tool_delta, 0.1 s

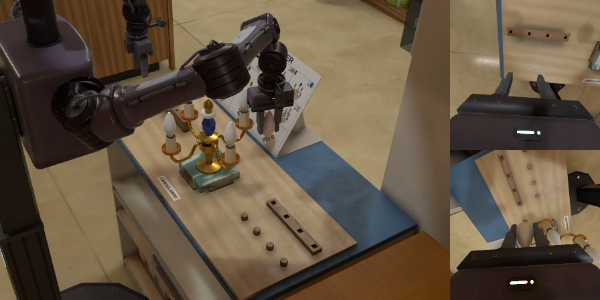R 123 922 1249, 0 100 0, -96 0 -27, 33. L -267 1012 1686, 0 100 0, 51 0 -86, 52. Base. Camera 2022, 1 62 78, 100 -1 0

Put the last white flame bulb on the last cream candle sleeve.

R449524475500500465467 L500500500 B500500500
